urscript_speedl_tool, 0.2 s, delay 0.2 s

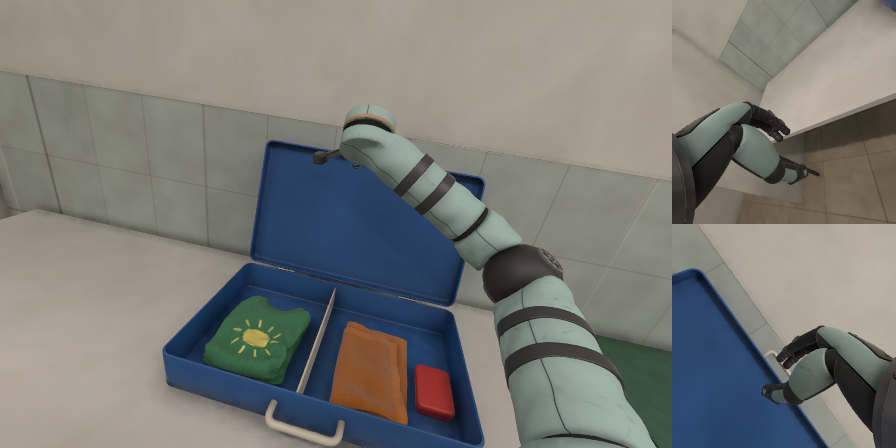R 58 112 644, 13 72 68, -8 -68 73, 33, tips 13 16 104, 18 62 105, 4 61 105. L -570 327 20, -9 98 15, 33 17 -93, 44, tips 12 -11 104, 18 -67 105, 3 -68 105. Base. Head -40 14. Camera 547, 6 40 92, 99 -14 0

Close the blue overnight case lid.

speedl(in_tool([-0.057, 0.130, 0.052, -0.16, 0.02, 0.33]), a=5) # right
rq_move(176) # right
set_thumb([0.003, 0.024, -0.001]) # right
set_index([0.000, -0.021, -0.002]) # right
set_middle([-0.001, -0.009, -0.001]) # right
speedl(in_tool([0.000, 0.000, 0.000, 0.00, 0.00, 0.00]), a=5) # left
rq_move(115) # left
set_thumb([0.000, 0.000, 0.000]) # left
set_index([0.000, 0.000, 0.000]) # left
set_middle([0.000, 0.000, 0.000]) # left
set_base([0.000, 0.000, 0.00])
set_head([0.00, 0.00])
